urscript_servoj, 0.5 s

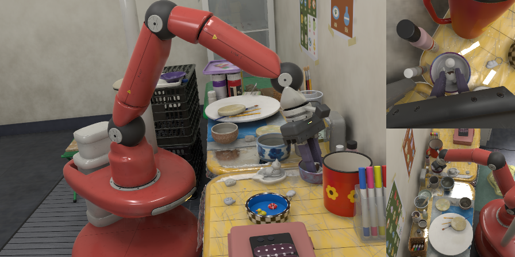R joints -19 25 4 98 -14 40 31, 611 197 535, 33 0 -94, 0 -100 0, 23. Torso joints 140. Camera 1093 -564 1010, -72 59 -37, 66 74 -12
servoj([-0.3252, 0.4281, 0.0738, 1.7017, -0.2384, 0.6949, 0.5459])
rq_move(201)
set_torso([0.140])

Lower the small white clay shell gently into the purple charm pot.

servoj([-0.3279, 0.4302, 0.0722, 1.7034, -0.2411, 0.6925, 0.5495])
rq_move(166)
